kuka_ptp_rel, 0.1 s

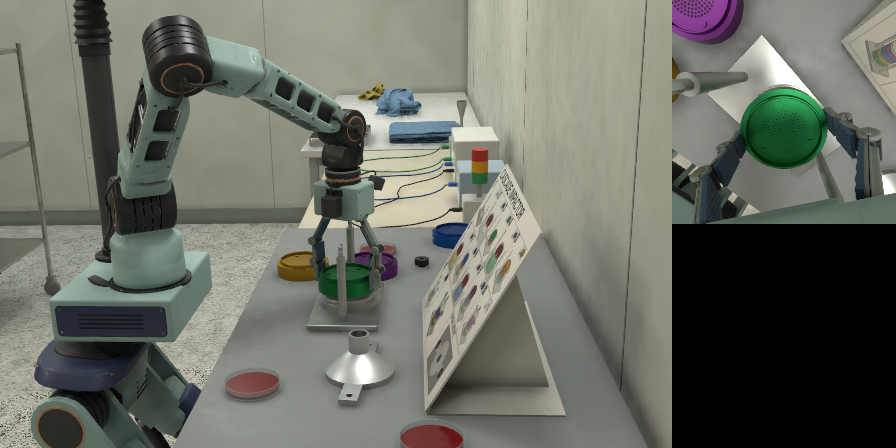R joints 61 41 87 127 -49 61 -9, 388 45 920, 0 0 -100, 88 -47 1, 107. Torso joints 305. Base. Camera 532 -1381 1442, -11 95 -28, 99 10 -4

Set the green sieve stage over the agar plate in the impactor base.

PTP_REL {A1 -0.05, A2 0.13, A3 -0.36, A4 0.10, A5 -0.29, A6 -0.25, A7 -0.02}
GRIP(98.0)
